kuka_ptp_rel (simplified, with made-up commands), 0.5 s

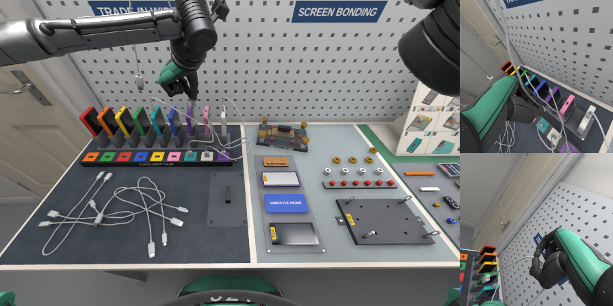R joints 112 10 -75 68 98 -46 2, 560 177 460, 25 43 -87, 43 76 49, 0, tips 18 38 106, 19 52 108, 6 45 64, -10 42 58, -22 41 52. L joints 109 31 -94 99 64 -103 130, 553 110 247, 24 -14 -96, -48 -88 0, 0, tips 15 -38 125, 17 -50 125, 6 -44 67, -10 -41 60, -22 -41 54. Torso joints 285. Base. Head 0 43. Camera 118 0 488, 67 0 -74, 0 -100 0

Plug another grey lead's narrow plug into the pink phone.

R: PTP_REL {A1 -6.40, A2 1.36, A3 3.90, A4 -1.32, A5 7.37, A6 -4.91, A7 -15.41}
L: PTP_REL {A1 -1.50, A2 -15.01, A3 -4.61, A4 -23.31, A5 4.28, A6 -4.13, A7 10.04}
SET_torso({t1 1.0})
